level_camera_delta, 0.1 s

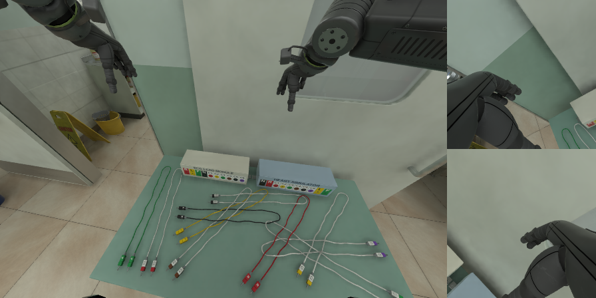R 181 207 409, 0 100 0, 1 0 100, 81, tips 13 -11 103, 20 89 104, 5 90 105, -8 34 56, -18 33 52. L -246 142 378, 0 100 0, -1 0 -100, 81, tips 13 10 103, 18 -89 104, 3 -90 105, -11 -90 102, -24 -88 86. Base. Camera 694, 0 71 70, 100 0 0

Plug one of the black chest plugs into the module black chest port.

R502503501501496497500t500500500i500500500m500500500r500500500l500500499 B500500500
